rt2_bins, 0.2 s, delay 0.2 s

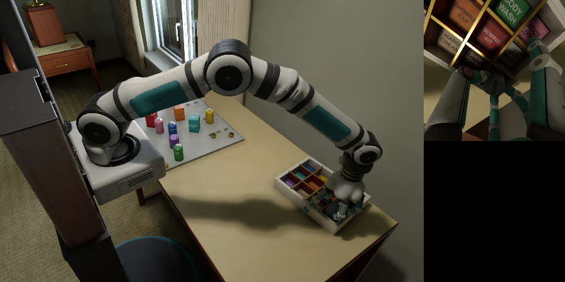R 580 -421 69, -1 0 -100, -20 -98 0, 36, tips 0 -26 146, 90 -29 145, 15 21 146, -16 21 146, -90 -29 145. Base. Camera -45 -661 799, 43 64 -64, 83 -55 0

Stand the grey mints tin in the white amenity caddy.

0 128 128 126 128 128 128 220 128 128 128 128 128 128 128 128 128 128 128 128 128 128 128 128 128 128
